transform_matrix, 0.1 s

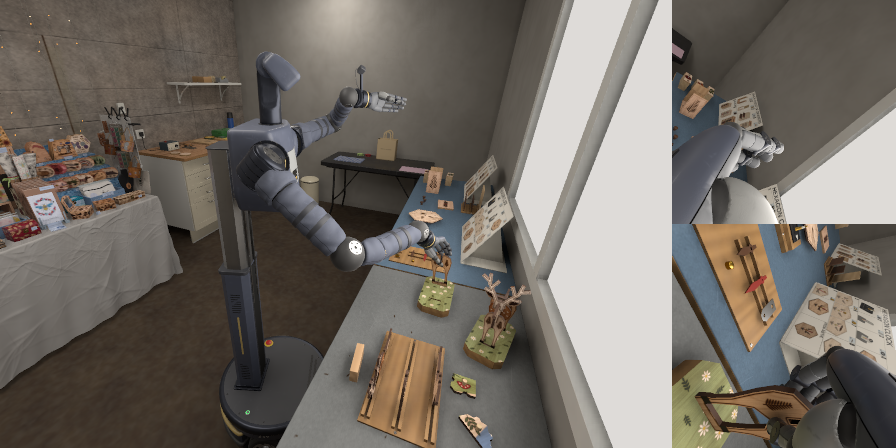R 677 -40 127, 58 -16 -80, 25 97 -1, 0, tips 17 43 122, 22 59 124, 5 57 121, -12 65 122, -28 67 109. L 513 292 669, 96 -25 -14, -25 -97 0, 96, tips 15 12 123, 21 -106 124, 4 -106 125, -13 -107 122, -28 -104 102. Base. Camera 300 -1036 744, -2 90 -43, 100 4 3
right matrix: -0.773 0.247 0.584 0.677 0.190 0.969 -0.158 -0.040 -0.605 -0.011 -0.796 0.127; gripper: 0.000; thumb: 0.017 0.043 0.122; index: 0.022 0.059 0.124; middle: 0.005 0.057 0.121; ring: -0.012 0.065 0.122; little: -0.028 0.067 0.109
left matrix: 0.135 -0.249 0.959 0.513 -0.031 -0.968 -0.247 0.292 0.990 0.004 -0.138 0.669; gripper: 0.096; thumb: 0.015 0.012 0.123; index: 0.021 -0.106 0.124; middle: 0.004 -0.106 0.125; ring: -0.013 -0.107 0.122; little: -0.028 -0.104 0.102
base: 0.000 0.000 0.000

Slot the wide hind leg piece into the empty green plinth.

right matrix: -0.778 0.247 0.578 0.681 0.190 0.969 -0.158 -0.042 -0.599 -0.013 -0.801 0.120; thumb: 0.019 0.060 0.113; index: 0.021 0.049 0.120; middle: 0.005 0.049 0.117; little: -0.028 0.068 0.109
left matrix: 0.136 -0.249 0.959 0.514 -0.031 -0.968 -0.247 0.291 0.990 0.003 -0.139 0.669
